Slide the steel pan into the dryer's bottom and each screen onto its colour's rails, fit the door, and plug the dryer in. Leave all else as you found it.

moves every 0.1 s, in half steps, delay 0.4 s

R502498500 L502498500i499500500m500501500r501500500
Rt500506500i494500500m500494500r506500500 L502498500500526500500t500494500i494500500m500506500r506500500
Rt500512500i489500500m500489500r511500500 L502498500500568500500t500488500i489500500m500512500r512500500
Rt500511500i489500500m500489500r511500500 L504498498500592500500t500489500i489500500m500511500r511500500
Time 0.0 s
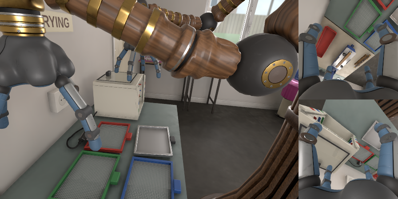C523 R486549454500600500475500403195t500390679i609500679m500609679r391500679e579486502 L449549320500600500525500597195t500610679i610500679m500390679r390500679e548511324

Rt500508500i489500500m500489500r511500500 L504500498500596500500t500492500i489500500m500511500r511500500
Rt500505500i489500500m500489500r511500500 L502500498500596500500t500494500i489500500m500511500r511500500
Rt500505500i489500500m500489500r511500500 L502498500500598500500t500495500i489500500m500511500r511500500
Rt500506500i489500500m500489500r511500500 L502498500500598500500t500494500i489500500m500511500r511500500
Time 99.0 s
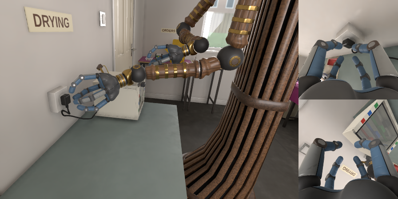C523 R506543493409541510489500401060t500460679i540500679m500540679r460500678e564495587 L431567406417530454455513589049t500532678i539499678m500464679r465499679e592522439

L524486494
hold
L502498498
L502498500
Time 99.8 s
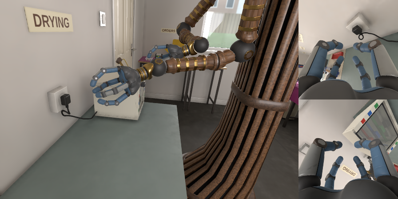C523 R506543493409541510489500401060t500460679i540500679m500540679r460500678e564495587 L452559404417530453455514588052t500535679i536500679m500464679r465500679e611515455

hold
hold
hold
hold
hold
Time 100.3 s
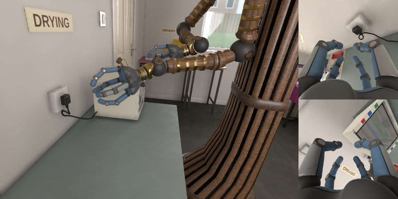C523 R506543493409541510489500401060t500460679i540500679m500540679r460500678e564495587 L452559404417530453455514588052t500535679i536500679m500464679r465500679e611515455

hold
hold
hold
hold
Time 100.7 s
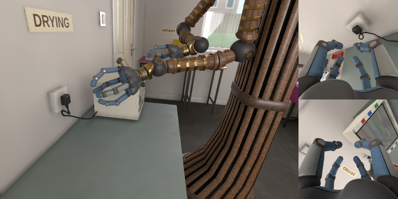C523 R506543493409541510489500401060t500460679i540500679m500540679r460500678e564495587 L452559404417530453455514588052t500535679i536500679m500464679r465500679e611515455

hold
hold
hold
hold
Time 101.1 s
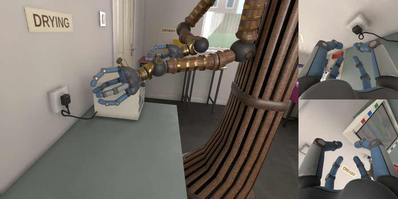C523 R506543493409541510489500401060t500460679i540500679m500540679r460500678e564495587 L452559404417530453455514588052t500535679i536500679m500464679r465500679e611515455

done
